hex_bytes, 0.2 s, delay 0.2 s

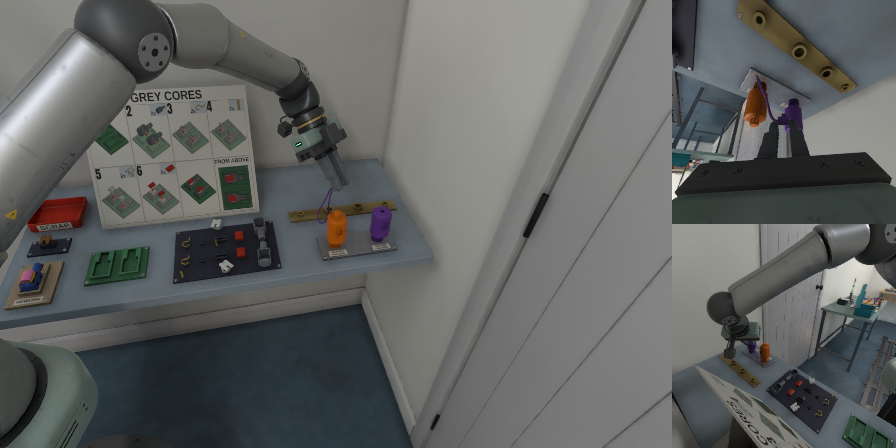R 34 494 690, 48 79 -39, 58 5 81, 15. Base. Camera 617, 3 66 75, 100 -5 0

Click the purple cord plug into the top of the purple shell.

7048558E38226A6865FF3800800800
